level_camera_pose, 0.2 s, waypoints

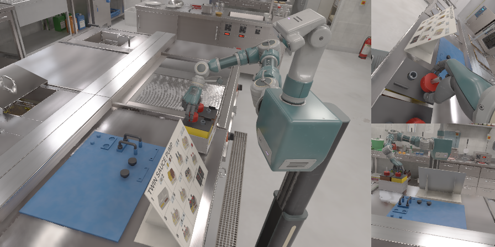R 93 716 1123, 0 100 0, -41 0 -91, 61, tips 15 9 124, 24 85 125, 6 85 125, -10 41 66, -21 39 59. Base. Camera 892, 5 57 82, 100 -8 0
R523679531500600500459500409061t500500500i500500500m500500500r500500500l500500500 B500500500

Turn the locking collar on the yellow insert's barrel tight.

R523679530501600500508500400061i500501500
